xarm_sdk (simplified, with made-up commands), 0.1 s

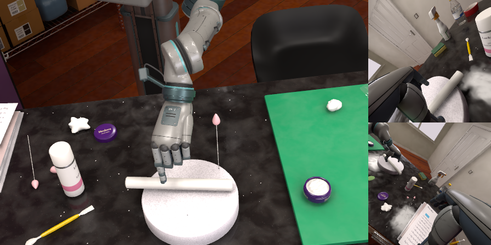R 599 0 1208, 0 0 -100, 89 46 0, 93, tips 15 -10 122, 21 103 119, 4 105 123, -13 105 119, -28 101 98. L 735 467 1003, 6 5 -100, -100 -6 -7, 47, tips 15 -2 122, 15 -92 122, 6 -36 87, -8 -31 78, -18 -32 71. Camera 1374 834 1834, -64 -32 -70, -37 93 -9
right.set_servo_cartesian([599.1, -0.1, 1208.2, 180.0, 0.0, 117.5])
right.set_gripper_position(850)
right.move_thumb(14.8, -9.7, 122.0)
right.move_index(21.3, 103.4, 119.1)
right.move_middle(3.9, 105.1, 122.9)
right.move_ring(-12.6, 105.4, 119.5)
right.move_little(-28.4, 101.5, 98.4)
left.set_servo_cartesian([734.5, 466.7, 1002.7, -176.2, 2.8, -86.1])
left.set_gripper_position(432)
left.move_thumb(14.9, -1.6, 122.0)
left.move_index(14.8, -91.9, 121.7)
left.move_middle(6.2, -36.1, 86.7)
left.move_ring(-8.4, -31.4, 78.4)
left.move_little(-18.2, -32.2, 70.9)

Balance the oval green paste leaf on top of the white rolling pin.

right.set_servo_cartesian([598.9, 0.3, 1208.4, 180.0, 0.0, 117.5])
left.set_servo_cartesian([716.8, 455.7, 1009.2, -177.1, 7.2, -99.9])
left.set_gripper_position(292)
left.move_thumb(14.9, -12.8, 109.9)
left.move_index(15.3, -79.6, 106.6)
left.move_middle(6.0, -36.1, 87.2)
left.move_ring(-8.3, -31.1, 77.5)
left.move_little(-18.2, -32.2, 71.3)
